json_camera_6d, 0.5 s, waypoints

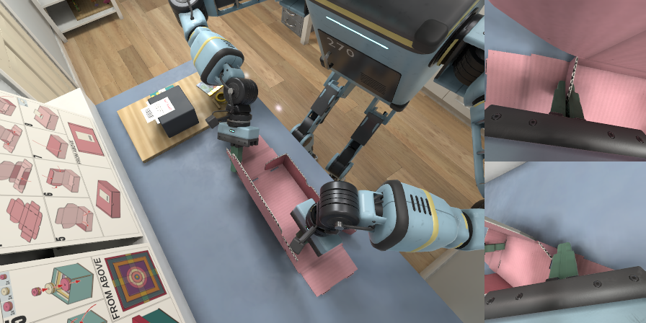R -20 17 726, -8 96 29, -76 -24 60, 0. L 146 200 644, -17 57 81, -47 -76 44, 2. Camera 687, -6 -47 -88
{"right": {"position": [-0.020, 0.017, 0.726], "rotation": [-0.641, 0.171, -0.748, -0.763, -0.241, 0.599], "gripper": 0.000}, "left": {"position": [0.146, 0.200, 0.644], "rotation": [-0.866, 0.308, -0.394, -0.472, -0.765, 0.439], "gripper": 0.002}}

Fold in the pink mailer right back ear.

{"right": {"position": [0.037, 0.023, 0.721], "rotation": [-0.786, 0.201, -0.584, -0.617, -0.315, 0.721], "gripper": 0.000}, "left": {"position": [0.146, 0.206, 0.659], "rotation": [-0.874, 0.315, -0.369, -0.463, -0.769, 0.441], "gripper": 0.000}}
